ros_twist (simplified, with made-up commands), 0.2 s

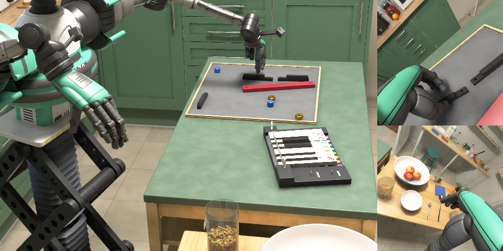R 402 -332 339, 1 0 -100, 100 1 1, 96, tips 15 -12 123, 21 106 124, 4 106 125, -13 107 122, -28 104 102. L 324 750 54, 0 0 -100, 21 -98 0, 19, tips 15 -30 124, 24 -64 126, 6 -63 126, -10 -40 66, -21 -39 59. Base. Camera 1086 -1215 915, -42 78 -46, 89 45 -4

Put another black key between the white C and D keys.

right_twist: {linear: {x: 0.000, y: 0.000, z: 0.000}, angular: {x: 0.00, y: 0.00, z: 0.00}}
right_gripper: {position: 0.096}
right_thumb: {thumb_x: 0.000, thumb_y: 0.000, thumb_z: 0.000}
right_index: {index_x: 0.000, index_y: 0.000, index_z: 0.000}
right_middle: {middle_x: 0.000, middle_y: 0.000, middle_z: 0.000}
right_ring: {ring_x: 0.000, ring_y: 0.000, ring_z: 0.000}
right_little: {little_x: 0.000, little_y: 0.000, little_z: 0.000}
left_twist: {linear: {x: -0.001, y: 0.003, z: -0.054}, angular: {x: 0.00, y: 0.00, z: 0.00}}
left_gripper: {position: 0.019}
left_thumb: {thumb_x: 0.000, thumb_y: 0.000, thumb_z: 0.000}
left_index: {index_x: 0.000, index_y: 0.000, index_z: 0.000}
left_middle: {middle_x: 0.000, middle_y: 0.000, middle_z: 0.000}
left_ring: {ring_x: 0.000, ring_y: 0.000, ring_z: 0.000}
left_little: {little_x: 0.000, little_y: 0.000, little_z: 0.000}
cmd_vel: {linear: {x: 0.000, y: 0.000}, angular: {z: 0.00}}
